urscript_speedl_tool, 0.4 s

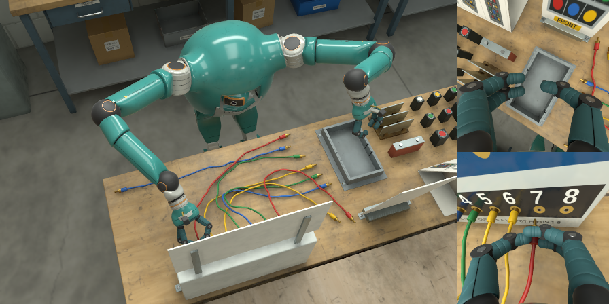R -86 1415 464, 44 61 -66, -88 13 -46, 0, tips 0 -11 130, 12 -5 128, -12 14 132. L 491 1297 828, 40 89 -24, -72 15 -68, 22, tips 0 20 130, 12 -19 131, -12 -19 131. Base. Camera 2390, 0 87 50, 100 0 0

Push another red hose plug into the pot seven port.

speedl(in_tool([0.019, 0.010, 0.018, -0.12, 0.07, 0.08]), a=5) # right
rq_move(255) # right
set_thumb([0.000, 0.000, 0.000]) # right
set_index([0.000, 0.000, 0.000]) # right
set_middle([0.000, 0.000, 0.000]) # right
speedl(in_tool([0.000, 0.000, 0.000, 0.00, 0.00, 0.00]), a=5) # left
rq_move(210) # left
set_thumb([0.000, 0.000, 0.000]) # left
set_index([0.000, 0.000, 0.000]) # left
set_middle([0.000, 0.000, 0.000]) # left
set_base([0.000, 0.000, 0.000])
